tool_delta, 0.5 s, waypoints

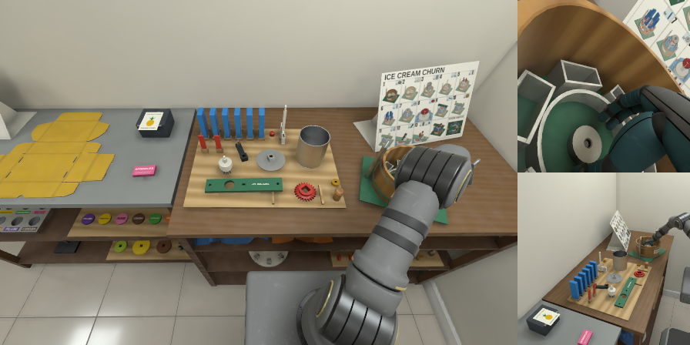R 517 657 473, 0 100 2, 17 -1 99, 54, tips 13 4 104, 18 71 105, 3 71 105. Base. Head 0 52. Camera 1542, 0 79 61, 100 0 0

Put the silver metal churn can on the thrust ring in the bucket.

R511505400500500500497t500503500i500501500m500500500 E499500
